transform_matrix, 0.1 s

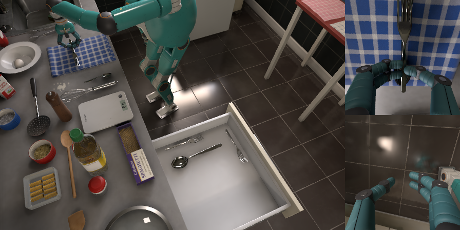R -102 -346 328, -19 -12 -97, 1 99 -13, 30, tips 0 -24 146, 12 22 147, -12 22 147. L 530 8 939, 2 6 -100, 98 -19 1, 1, tips 0 12 130, 12 -7 130, -12 -7 130. Base. Camera 620 1148 1832, -29 -46 -84, -84 54 0
right matrix: -0.982 0.006 -0.188 -0.102 0.029 0.992 -0.123 -0.346 0.186 -0.127 -0.974 0.328; gripper: 0.030; thumb: 0.000 -0.024 0.146; index: 0.012 0.022 0.147; middle: -0.012 0.022 0.147
left matrix: 0.194 0.981 0.023 0.530 0.979 -0.195 0.064 0.008 0.068 0.010 -0.998 0.939; gripper: 0.001; thumb: 0.000 0.012 0.130; index: 0.012 -0.007 0.130; middle: -0.012 -0.007 0.130
base: 0.000 0.000 0.000

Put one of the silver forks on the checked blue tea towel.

right thumb: 0.000 -0.025 0.146; index: 0.012 0.023 0.147; middle: -0.012 0.023 0.147
left matrix: 0.193 0.981 0.023 0.530 0.979 -0.195 0.065 0.008 0.068 0.010 -0.998 0.939; gripper: 0.002; thumb: 0.000 0.013 0.130; index: 0.012 -0.008 0.130; middle: -0.012 -0.008 0.130
